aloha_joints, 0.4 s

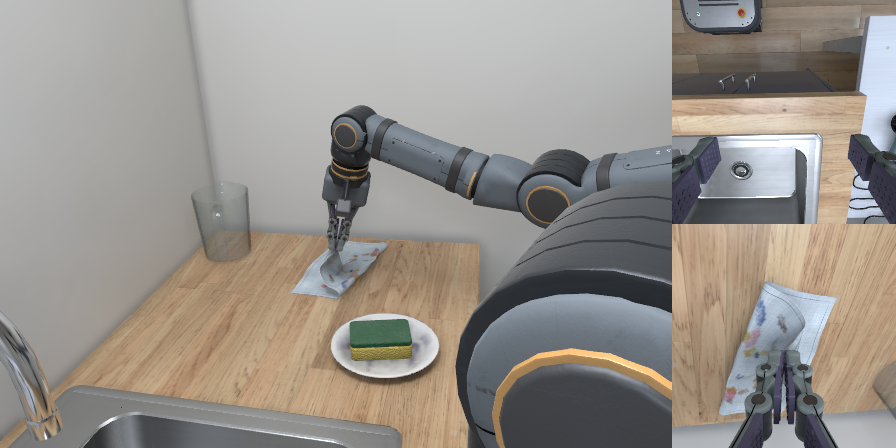R joints 63 22 41 6 -90 64, 689 -458 99, 23 -15 -96, 96 16 21, 1. L joints -2 133 119 129 -69 22, 403 337 236, 0 0 -100, 0 100 0, 106. Torso joints 749. Camera 440 455 546, 24 -88 -40, -97 -24 -6
[-0.030, 2.329, 2.082, 2.248, -1.199, 0.391, 1.00, 1.097, 0.381, 0.723, 0.106, -1.574, 1.122, 0.01, 0.749]

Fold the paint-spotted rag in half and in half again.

[-0.027, 2.328, 2.085, 2.247, -1.200, 0.394, 1.00, 1.039, 0.418, 0.829, 0.140, -1.649, 1.087, 0.00, 0.749]
